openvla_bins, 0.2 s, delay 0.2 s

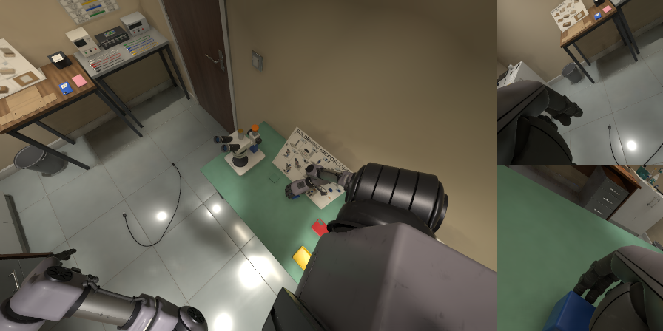R 280 175 1038, 0 41 91, -96 26 -12, 60, tips 15 9 124, 24 84 126, 5 85 125, -14 85 121, -36 84 110. L -482 292 494, 0 41 91, 84 49 -22, 96, tips 15 12 123, 26 -105 124, 5 -106 125, -16 -106 122, -40 -102 103. Base. Head -57 66. Camera 1057, 0 -41 -91

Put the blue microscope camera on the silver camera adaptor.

128 128 128 128 128 128 112 128 134 128 127 123 128 128 123 128 129 123 128 129 122 128 128 128 128 128 128 128 255 128 128 128 128 128 128 128 128 128 128 128 128 128 128 128 128 128 128 128 128
